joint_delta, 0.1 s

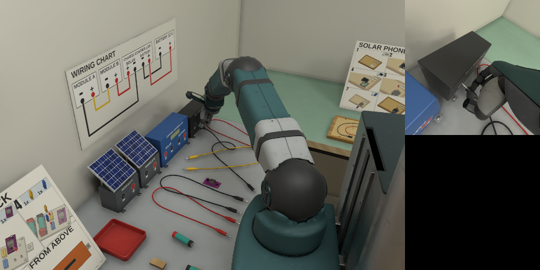R joints 66 70 57 24 36, 384 -660 35, 31 18 -93, -9 -97 -21, 0, tips 19 36 106, 19 54 108, 6 45 63. Torso joints 686. Base. Camera 110 553 811, 18 -82 -54, -98 -22 0

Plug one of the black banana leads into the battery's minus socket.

R498502494503499500t501516490i503485490m500500500 B500500500
